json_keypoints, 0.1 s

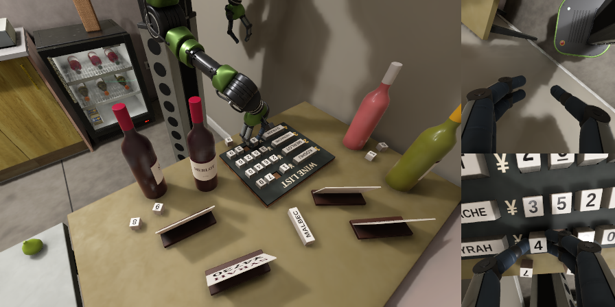R 359 -251 863, 0 0 -100, -51 -86 0, 20, tips 0 -19 145, 12 18 147, -12 18 147. L 118 225 1045, 32 0 -95, -95 0 -32, 36, tips 0 27 145, 12 -26 146, -12 -26 146. Base. Camera 516 -819 1389, -28 64 -72, 92 40 -1
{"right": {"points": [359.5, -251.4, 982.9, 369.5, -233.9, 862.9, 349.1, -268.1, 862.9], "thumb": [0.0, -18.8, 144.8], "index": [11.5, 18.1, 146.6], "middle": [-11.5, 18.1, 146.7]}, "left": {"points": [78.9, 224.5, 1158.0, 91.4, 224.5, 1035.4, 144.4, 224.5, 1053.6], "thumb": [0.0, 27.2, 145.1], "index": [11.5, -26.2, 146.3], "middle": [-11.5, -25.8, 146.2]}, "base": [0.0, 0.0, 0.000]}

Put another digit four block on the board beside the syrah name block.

{"right": {"points": [359.5, -251.4, 978.2, 365.8, -240.2, 858.2, 352.9, -261.9, 858.2], "thumb": [0.0, -10.3, 142.1], "index": [11.5, 10.6, 144.4], "middle": [-11.5, 10.6, 144.6]}, "left": {"points": [79.0, 224.4, 1158.0, 91.4, 224.5, 1035.4, 144.3, 224.5, 1053.5], "thumb": [0.0, 26.4, 145.0], "index": [11.5, -26.2, 145.9], "middle": [-11.5, -25.9, 146.1]}, "base": [-0.1, 0.0, 0.000]}
